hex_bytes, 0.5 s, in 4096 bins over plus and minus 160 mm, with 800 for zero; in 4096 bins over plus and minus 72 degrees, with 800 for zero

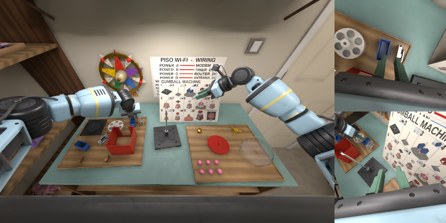R 172 354 491, -63 70 35, 49 0 87, 29. L -217 526 498, -7 94 33, 98 -1 22, 21. Base. Head 0 44. Camera 627, 0 70 72, 100 0 0

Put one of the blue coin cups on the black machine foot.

800800800800800800BBD7937A2A487FB80080DCF8800800800800800
